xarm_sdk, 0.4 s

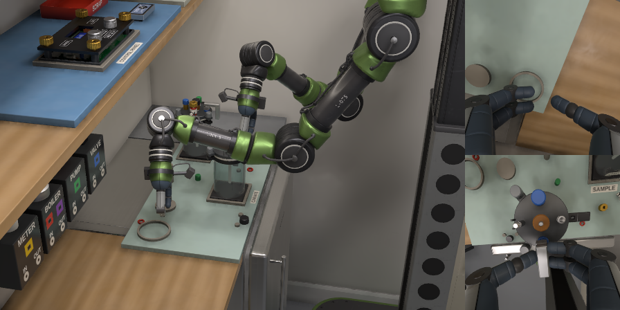R 444 100 207, 9 0 -100, 1 -100 0, 11, tips 0 -14 129, 12 14 130, -12 14 130. L 607 360 107, 0 0 -100, -22 98 0, 22, tips 0 20 130, 12 -19 131, -12 -19 130. Base. Camera 124 1795 1117, 18 -85 -49, -98 -21 0
right.set_servo_cartesian([443.6, 99.9, 206.7, -179.8, -4.9, 0.6])
right.set_gripper_position(74)
right.move_thumb(0.0, -14.2, 128.7)
right.move_index(11.5, 13.9, 130.1)
right.move_middle(-11.5, 13.8, 130.1)
left.set_servo_cartesian([606.6, 360.3, 106.6, -179.9, -0.1, -167.2])
left.set_gripper_position(150)
left.move_thumb(0.0, 20.3, 129.8)
left.move_index(11.5, -19.3, 130.9)
left.move_middle(-11.5, -18.8, 130.3)
base.move(0.0, 0.0, 0.0)

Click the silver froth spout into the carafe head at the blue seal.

right.set_servo_cartesian([444.4, 97.3, 195.5, -179.2, -3.2, 1.5])
right.set_gripper_position(0)
right.move_thumb(0.0, -6.5, 124.1)
right.move_index(11.5, 7.7, 127.2)
right.move_middle(-11.5, 7.6, 126.9)
left.set_gripper_position(151)
left.move_thumb(0.0, 20.0, 129.3)
left.move_index(11.5, -19.1, 130.4)
left.move_middle(-11.5, -18.4, 130.3)
